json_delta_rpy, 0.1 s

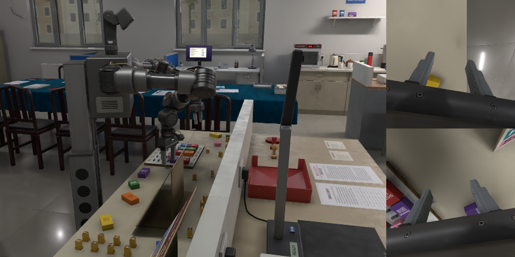R 300 -175 77, 0 0 -100, -60 -80 0, 65. L 538 523 76, 10 -8 -99, 62 79 0, 54. Base. Camera 231 -1727 678, 11 95 -28, 99 -12 0

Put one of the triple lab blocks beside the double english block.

{"base": {"forward": 0.0, "left": 0.0, "turn_left": -2.8}}
